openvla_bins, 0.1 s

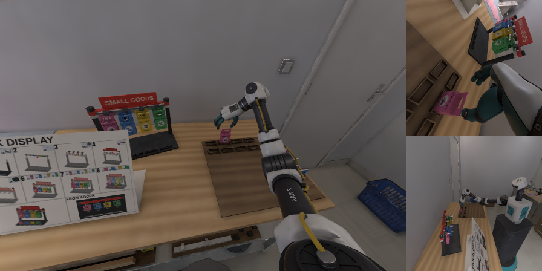R 115 -50 716, -13 54 83, -98 7 -20, 62, tips 15 8 125, 23 85 126, 7 85 126, -10 40 66, -21 39 60. Base. Head -31 33. Camera 539, 6 -78 -62

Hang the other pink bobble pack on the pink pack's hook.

129 133 133 128 128 128 165 128 128 128 128 128 128 128 128 128 128 128 128 128 128 128 128 128 128 128 128
